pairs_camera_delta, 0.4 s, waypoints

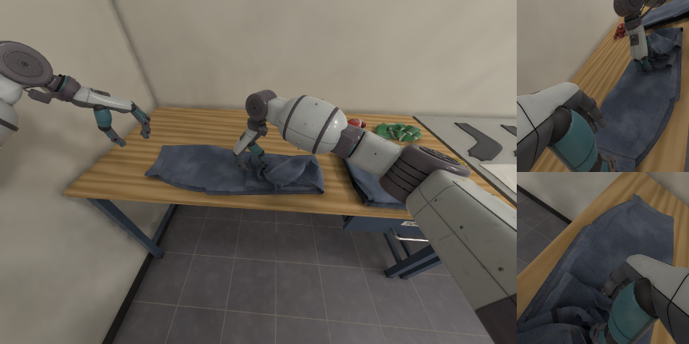R -16 -25 711, 37 68 64, -93 21 31, 42, tips 21 27 153, 30 89 154, 6 88 155. L -420 -118 576, -1 71 70, -71 49 -51, 50, tips 22 -22 153, 30 -93 155, 5 -93 155. Base. Head 5 45. Camera 1325, 0 -71 -71

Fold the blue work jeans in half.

R: position x=-12 y=-2 z=-1 rotation rx=+0.2 ry=-4.8 rz=+4.8 grip=-1 thumb thumb_x=+0 thumb_y=+1 thumb_z=+0 index index_x=+0 index_y=+0 index_z=+0 middle middle_x=+0 middle_y=+1 middle_z=+0 | L: position x=+0 y=+0 z=+0 grip=-1 thumb thumb_x=+0 thumb_y=+0 thumb_z=-1 index index_x=+0 index_y=-1 index_z=+0 | base forward=+0 left=+0 turn_left=+0.0
